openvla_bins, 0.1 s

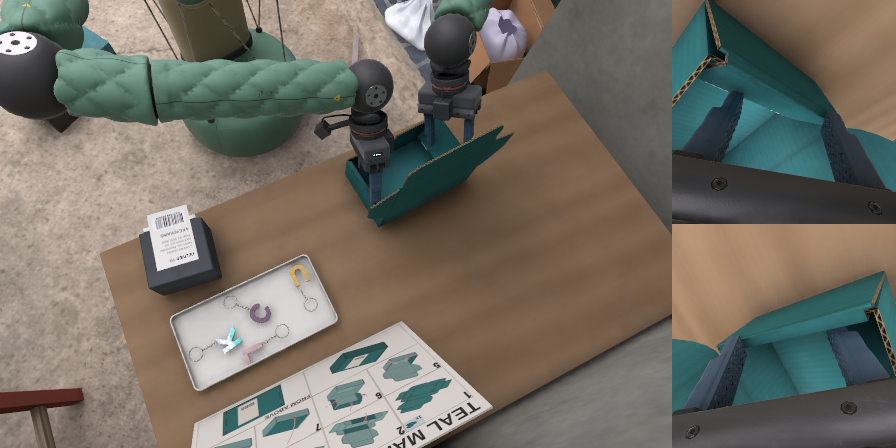R 68 -78 867, 7 75 66, -23 -63 74, 67. L 234 -169 890, 17 73 67, 85 24 -47, 66. Base. Camera 849, 2 -33 -94

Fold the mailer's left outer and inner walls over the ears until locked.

127 128 128 128 128 128 152 127 130 131 129 132 132 153 128 128 128
